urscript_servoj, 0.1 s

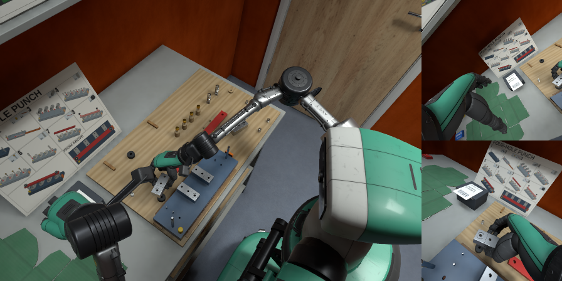R joints 110 24 -103 101 65 -49 84, 531 91 933, -7 33 -94, 98 22 1, 25, tips 15 27 124, 23 66 126, 6 66 125, -10 42 56, -22 41 51. L joints 104 60 -41 96 76 -110 26, 491 338 1220, 0 0 -100, -100 0 0, 96, tips 15 12 123, 21 -106 124, 4 -106 125, -13 -107 122, -28 -104 102. Torso joints 206. Base. Camera 228 393 1813, 25 -50 -83, -83 -55 8
servoj([1.9281, 0.4256, -1.8024, 1.7665, 1.1370, -0.8627, 1.4626]) # right
rq_move(190) # right
set_thumb([0.015, 0.027, 0.124]) # right
set_index([0.023, 0.066, 0.126]) # right
set_middle([0.006, 0.066, 0.125]) # right
set_ring([-0.010, 0.042, 0.056]) # right
set_little([-0.022, 0.041, 0.051]) # right
servoj([1.8145, 1.0531, -0.7213, 1.6735, 1.3207, -1.9230, 0.4578]) # left
rq_move(0) # left
set_thumb([0.015, 0.012, 0.123]) # left
set_index([0.021, -0.106, 0.124]) # left
set_middle([0.004, -0.106, 0.125]) # left
set_ring([-0.013, -0.107, 0.122]) # left
set_little([-0.028, -0.104, 0.102]) # left
set_torso([0.206])
set_base([0.000, 0.000, 0.0000])

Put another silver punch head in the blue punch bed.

servoj([1.8924, 0.4506, -1.7557, 1.7092, 1.4475, -0.7390, 0.9141]) # right
rq_move(229) # right
set_thumb([0.017, 0.047, 0.118]) # right
set_index([0.022, 0.054, 0.123]) # right
set_middle([0.005, 0.055, 0.121]) # right
set_ring([-0.010, 0.044, 0.055]) # right
set_little([-0.021, 0.041, 0.051]) # right
servoj([1.8153, 1.0532, -0.7210, 1.6736, 1.3208, -1.9233, 0.4576]) # left
set_base([0.000, 0.000, 0.0002])
